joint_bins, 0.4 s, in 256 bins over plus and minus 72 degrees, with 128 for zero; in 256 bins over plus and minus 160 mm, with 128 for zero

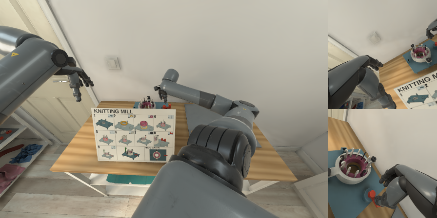R joints -29 68 26 115 48 -73 44, 419 -592 962, -10 0 -99, 80 -60 -8, 38, tips 17 20 124, 26 74 125, 6 74 125, -13 40 67. L joints 94 8 -52 64 67 -74 23, 604 -232 1165, 0 1 -100, -65 76 0, 96, tips 17 13 122, 29 -106 123, 6 -107 125, -18 -107 121. Torso joints 663. Base. Head -58 42. Camera 95 -71 1425, 39 -63 -67, -85 -53 0

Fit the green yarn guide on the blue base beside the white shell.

127 128 129 128 128 128 127 100 128 128 128 128 128 128 128 128 128 128 128 128 128 128 128 128 128 128 129 255 128 128 128 128 128 128 128 128 128 128 128 128 128 125 128 124 128 128
